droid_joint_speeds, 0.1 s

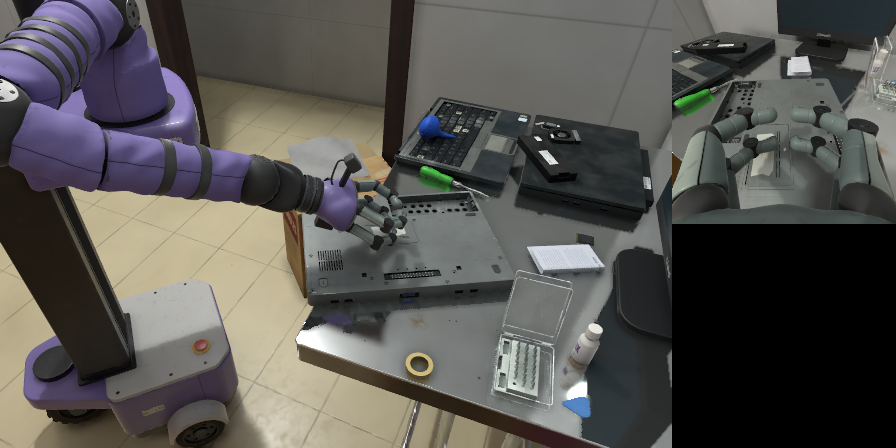R joints 117 87 57 123 -23 -25 19, 430 -400 786, 88 -27 -39, -30 -96 0, 12, tips 18 -14 130, 18 14 130, -18 15 131, -18 -14 131. Torso joints 504. Camera 86 -946 1311, 30 71 -64, 92 -39 -1

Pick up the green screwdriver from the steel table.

[0.00, -0.02, 0.01, 0.01, 0.01, 0.00, 0.00, 0.91, 0.000, 0.000, 0.000, 0.000, 0.000, 0.000, 0.000, 0.000, 0.000, 0.000, 0.000, 0.000, 0.000]
